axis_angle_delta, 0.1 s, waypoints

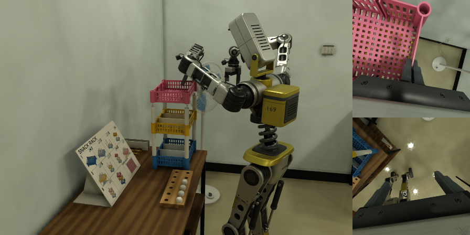R 378 -278 388, 0 0 -100, 0 -100 0, 110. L 537 2 429, 33 19 -92, 50 -86 1, 3. Base. Camera -735 1477 867, 63 -71 -32, -74 -67 -1

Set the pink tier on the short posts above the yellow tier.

right position: 0.0 0.1 0.0
left position: -0.2 0.0 -0.6; rotation: 0.80 -0.05 -0.60 0.7; gripper: 0.0
base: 0.0 0.0 0.0
